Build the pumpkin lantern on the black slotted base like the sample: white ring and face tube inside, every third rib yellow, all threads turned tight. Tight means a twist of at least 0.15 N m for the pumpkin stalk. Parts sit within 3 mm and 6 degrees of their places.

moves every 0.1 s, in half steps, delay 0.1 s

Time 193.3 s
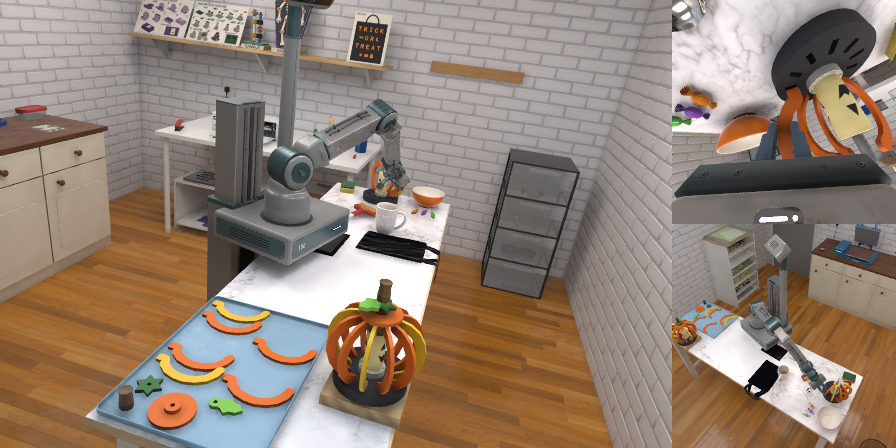C523 R590669765532564570425473560019e547576660

R501510498
R501510498499500502500
R500510500
R498512499
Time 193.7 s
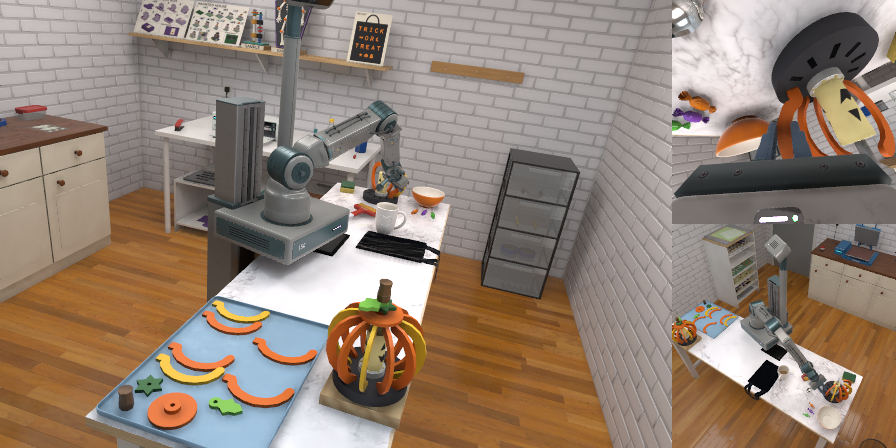C523 R590671765532564570425472560019e547577660

R498516499
R500500500498500499500
hold
hold
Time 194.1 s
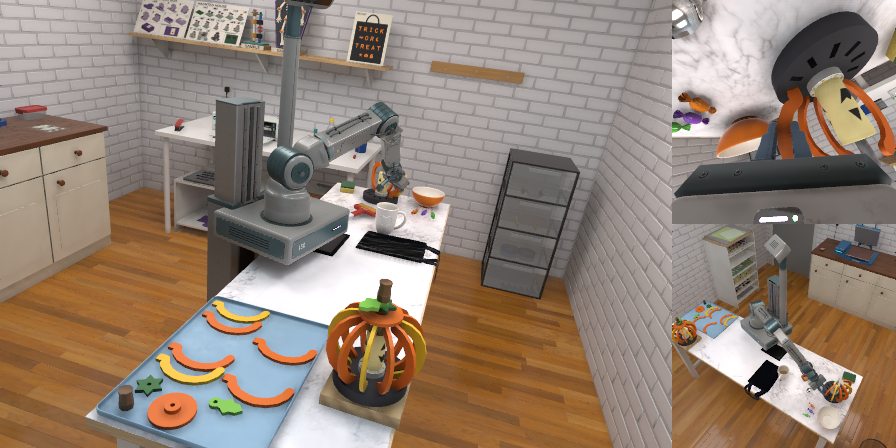C523 R590671765532564570425471560019e548578659

hold
hold
hold
R498504499
R498508499
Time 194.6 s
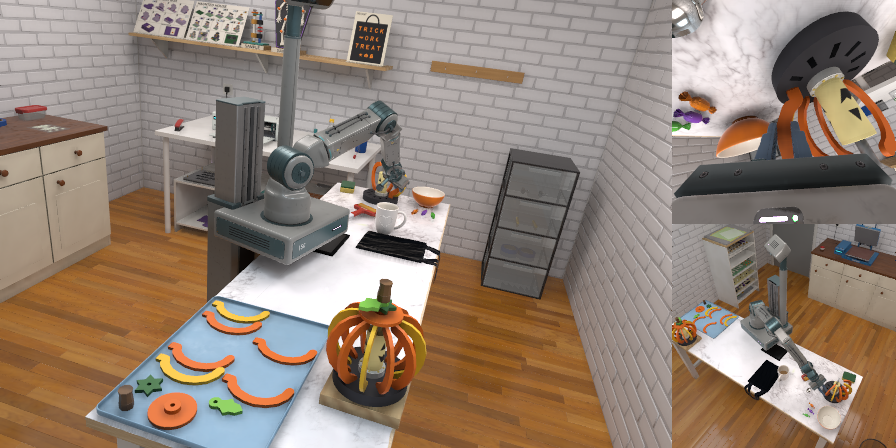C523 R590671765532564570425472560019e547577660

R498512499
R498516499
R500500500500500500500
R499500502498500499500
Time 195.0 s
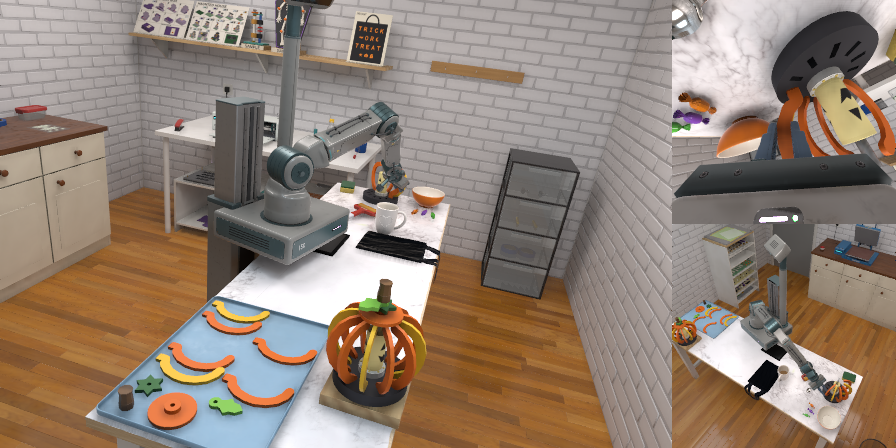C523 R590671765532563571425471560019e549578659

hold
hold
hold
hold
